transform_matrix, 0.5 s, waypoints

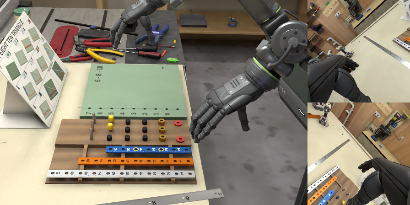R 580 -62 398, 0 0 -100, 100 0 0, 81, tips 13 -11 103, 20 89 104, 5 90 105, -8 34 57, -18 33 52. L 471 320 393, 0 0 -100, -100 0 0, 81, tips 13 10 103, 18 -89 104, 3 -90 105, -11 -90 102, -24 -88 86. Base. Camera 710 879 829, -16 -82 -54, -98 17 3
right matrix: 0.001 1.000 -0.002 0.580 1.000 -0.001 -0.002 -0.062 -0.002 -0.002 -1.000 0.398; gripper: 0.081; thumb: 0.013 -0.011 0.103; index: 0.020 0.089 0.104; middle: 0.005 0.090 0.105; ring: -0.008 0.034 0.057; little: -0.018 0.033 0.052
left matrix: 0.000 -1.000 -0.002 0.471 -1.000 0.000 -0.003 0.320 0.003 0.002 -1.000 0.393; gripper: 0.081; thumb: 0.013 0.010 0.103; index: 0.018 -0.089 0.104; middle: 0.003 -0.090 0.105; ring: -0.011 -0.090 0.102; little: -0.024 -0.088 0.086
base: 0.000 0.000 0.000

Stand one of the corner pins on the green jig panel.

right matrix: -0.009 1.000 -0.017 0.641 0.999 0.010 0.049 -0.150 0.049 -0.017 -0.999 0.253; thumb: 0.013 -0.010 0.103; middle: 0.006 0.090 0.105; little: -0.017 0.033 0.050
left matrix: 0.000 -1.000 -0.001 0.472 -1.000 0.000 -0.001 0.320 0.001 0.001 -1.000 0.393
